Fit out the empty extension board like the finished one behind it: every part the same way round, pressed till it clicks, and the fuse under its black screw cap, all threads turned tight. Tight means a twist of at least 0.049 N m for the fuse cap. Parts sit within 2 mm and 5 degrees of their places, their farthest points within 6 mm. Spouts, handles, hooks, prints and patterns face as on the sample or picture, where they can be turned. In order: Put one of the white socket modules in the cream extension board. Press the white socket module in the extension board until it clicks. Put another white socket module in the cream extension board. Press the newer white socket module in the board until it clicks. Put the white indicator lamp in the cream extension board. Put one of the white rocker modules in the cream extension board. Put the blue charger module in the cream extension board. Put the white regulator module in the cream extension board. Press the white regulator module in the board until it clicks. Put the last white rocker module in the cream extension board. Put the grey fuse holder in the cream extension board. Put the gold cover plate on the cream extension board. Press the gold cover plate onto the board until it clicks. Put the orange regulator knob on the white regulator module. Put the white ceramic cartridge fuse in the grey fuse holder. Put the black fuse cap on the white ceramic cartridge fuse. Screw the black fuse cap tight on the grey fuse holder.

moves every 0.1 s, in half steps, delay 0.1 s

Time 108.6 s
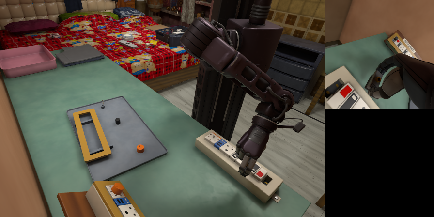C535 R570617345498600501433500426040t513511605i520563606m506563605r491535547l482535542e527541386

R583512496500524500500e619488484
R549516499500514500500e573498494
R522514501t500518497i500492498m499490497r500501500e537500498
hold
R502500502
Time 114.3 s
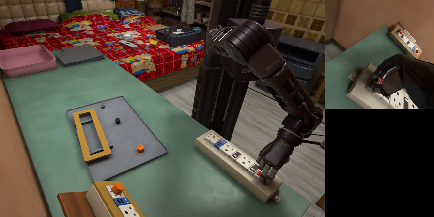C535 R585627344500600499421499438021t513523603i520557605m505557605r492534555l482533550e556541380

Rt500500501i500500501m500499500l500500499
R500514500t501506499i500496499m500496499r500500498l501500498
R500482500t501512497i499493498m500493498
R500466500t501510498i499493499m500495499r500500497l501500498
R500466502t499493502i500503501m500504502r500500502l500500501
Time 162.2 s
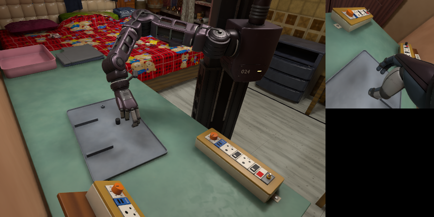C535 R474619398499600498554499416044t512511604i520567605m505568605r492534555l482533550e482554475

R434546581
R456542558502502500500
R477526530
R491512512
R500502502502500500500
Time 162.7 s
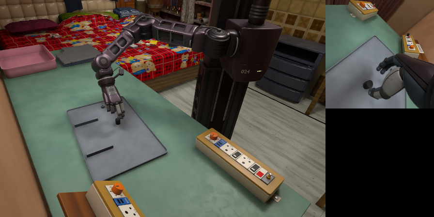C535 R459628416500600499553499415044t512511604i520567605m505568605r492534555l482533550e484559482

hold
hold
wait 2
R503498497
R503498495
hold
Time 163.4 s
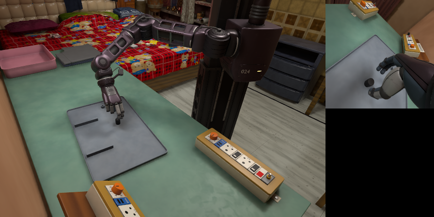C535 R459628416500600500553500415044t512511604i520567605m505568605r492534555l482533550e484560481

hold
hold
R502512498t500506500i500495500m500495500
R502526498
R502532498i500495500
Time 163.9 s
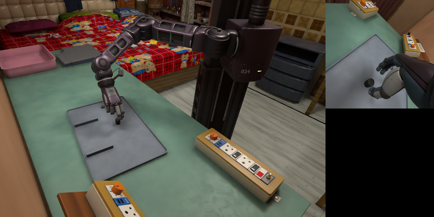C535 R459629416500600500553500415042t512512604i520566605m505567605r492534555l482533550e484560481

R502530498t500504500i500495500m500496500
R502524498t500504500i500496500m500496500
R502516498t500504500i500496500m500496500
R502508498t500504500i500496500m500496500
Rt500504500i500496500m500496500
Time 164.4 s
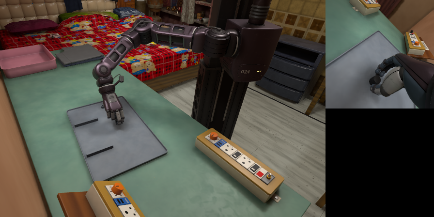C535 R459636416500600500553500415026t513520604i520558605m505559605r492534555l482533550e483563480

Rt500504500i500496500m500496500
Rt500504500i500496500m500496500
Rt500504500i500496500m500496500
Rt500505500i500495500m500496500
Rt500501500i500499500m500496500
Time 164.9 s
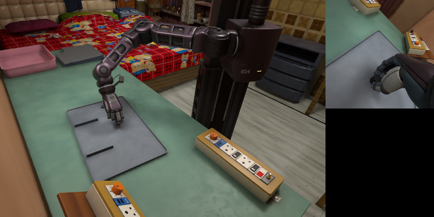C535 R459636416500600500553500415015t513525605i520553605m505553605r492534555l482533550e483563479

Rt500502500i500499500m499500500
Rt501507498i499497499m500499499
Rt501511496i499495498m500497498r500500498l501500498
Rt501510497
R502492498t501510497i499494498m500495498r500500497
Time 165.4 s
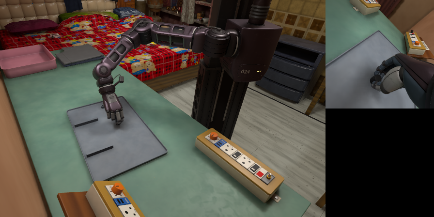C535 R459636416500600500553500415013t513527604i520552605m505552605r492534555l482533549e483563479

R502476498l501500498
R502462500r500500498
R502454500r500500498l500500498
R502460498r500500498l500500498
Rr500500498
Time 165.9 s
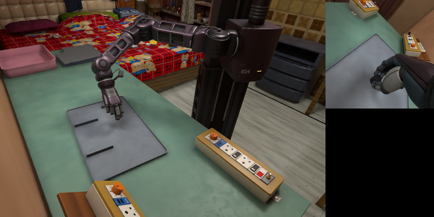C535 R459629416500600500553500415012t513527604i520551605m505552605r492534551l483533546e484561481

R502494498t500511497r500500498l500501498
hold
hold
R516488491500496500500r500501499l500501499e499490496
R533472481500490500500e501478496
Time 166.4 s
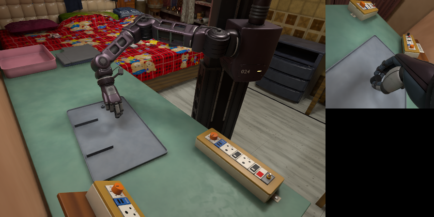C535 R459627416500600500553500415012t512527604i520551605m505552605r492534549l482534544e484560482

R561454465500480500500
R588442448500470500500
R611452437500462500500t501510497m500495498r499501499
R620470431500460498500
R627486428500458498500
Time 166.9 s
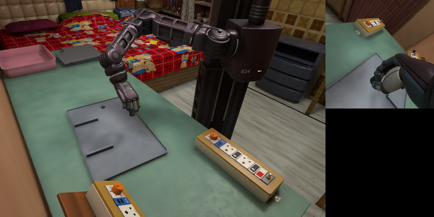C535 R478616405500600500571500429012t512527604i520551605m505552605r492535547l482535543e484553479

R627494428500458498500
R625498428498458498500
R625500428498458498500
R625500428500460498500
R627500428500460498500
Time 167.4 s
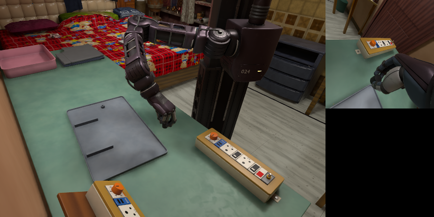C535 R510615387501600500592499460012t512527604i520551605m506552605r491535547l482535543e479556460

R625500430500460498500
R625500430498458498500
R625500430498458500500
R627500428500458500500
R627498428500458500500
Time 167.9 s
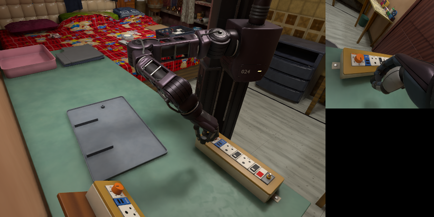C535 R541615369501600501600499495012t512527604i520551605m506552605r491535547l482535543e483569428

R627498430500460498500e587522368
R626498432500460498500e600494375
R624500434498458498500e613470382
R615504438498462500500e614466403
R598508447498468500500e612472423
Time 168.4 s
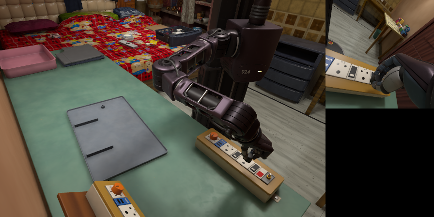C535 R572616351502600503595497531012t512527604i520551605m506552605r491535547l482535543e507572394

R570512463498478500500e585478450
R542514479498486500500e556484472
R518510492
R506502499
Rt502510497r500501500
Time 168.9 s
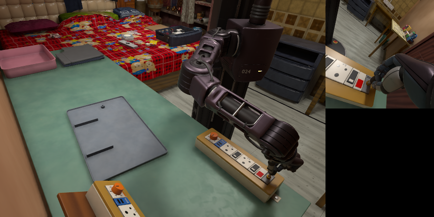C535 R585618344501600503590497544012t512527604i520551605m506552605r491535547l482535543e526567382

hold
hold
hold
hold
R501498504
hold
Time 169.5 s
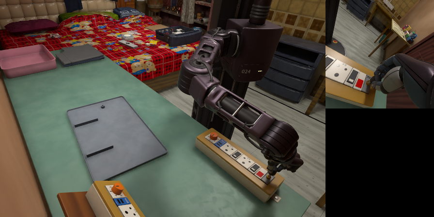C535 R585618344502600503590497544012t513527604i520551605m506552605r491536547l482535543e526567382

R501498504
hold
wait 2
R500502502
R500504502
R500508502
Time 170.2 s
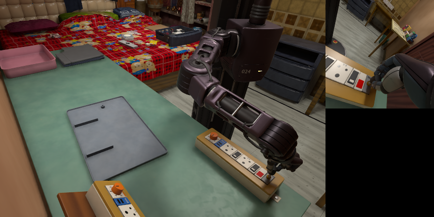C535 R585619345502600503590497544012t513527604i520551605m506552605r491536547l482535543e525567382

R502512502
R502514502
R502512500
R502510500
R502510502
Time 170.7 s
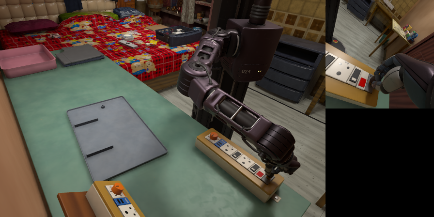C535 R585621344502600503590497544012t513527604i520551605m506552605r491536547l482535543e526569382

R502508502
R502506502
hold
R502502502
hold
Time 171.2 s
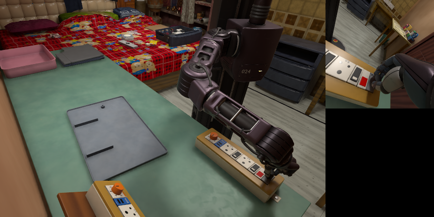C535 R585623344502600502590497544012t513527604i520551605m506552605r491536547l482535543e526570382

hold
R502502502500528502500
R502502502500558502500e452486522
R499502504500588500500t500510497
R499502504500604500500
R501502504500598500500e454444531
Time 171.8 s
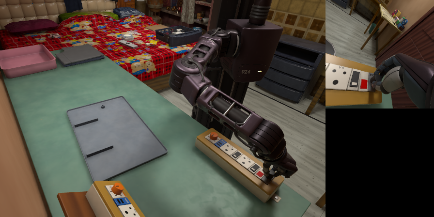C535 R585623344501600502598499520012t513527604i520551605m506552604r491536547l482535543e518567386

R502502502498580498500
R502502502500570498500
R501502504500568498500e496466507
R503502505500570500500e493504505
R503502505500572500500
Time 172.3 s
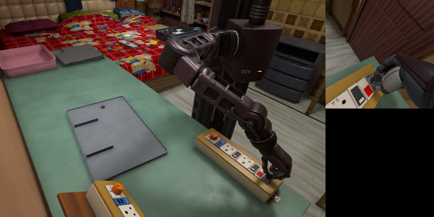C535 R585623345502600500582498443012t512527604i520551605m506552605r491536547l482535543e512555390

R502502502500578500500
R502502502500594500500
R503502503498610500500
R503502503498618500500e580490457
R503502503500620502500e612450452
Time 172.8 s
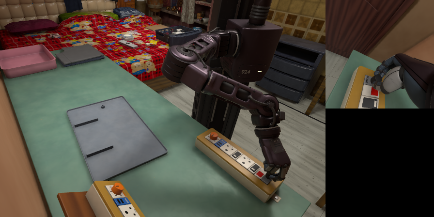C535 R585623345502600499532499405012t512527604i520551605m506552605r491536547l482535543e516561387

R503502503502622502500e643412459
R502502500499618504500e651406475
R500500502497602503500e633428491
R500500502498578502500e597460499
R500500502500546500500
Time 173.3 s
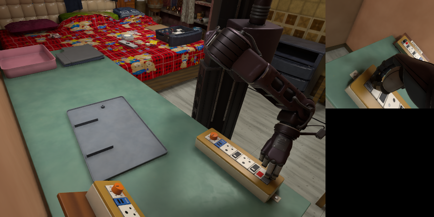C535 R585624345500600497431498428012t512527604i520551605m506552605r491536547l482535543e547544379

hold
hold
R502500502t502509498
Rt501505499i499497499m500498499
Rt499500500i500501500m500501500
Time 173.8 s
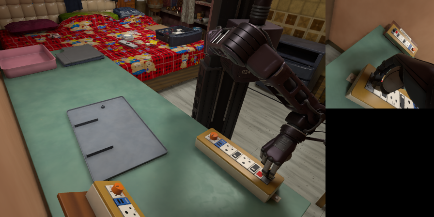C535 R585624345499600497418498443012t513527604i520551605m506552604r491536547l482535543e553542380

Rt499498500i500502500m500503500
Rt500496500i500504500m500504500
Rt500493500i500508500m500507500r500500501l500500501
Rr500497503l500499503
Ri500504500m500503501r500498505l501498504
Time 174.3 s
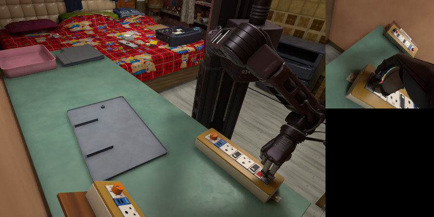C535 R585624345499600498418498443024t513521604i520558605m506558605r491536548l482535543e553542380

Rr500499503l500499504
R500498500505482497500r500500502e490484506
R498498498515456489500r500499502l500500502
R497498497522424486500r500499502
R500500500522400484500r500500502e393518512
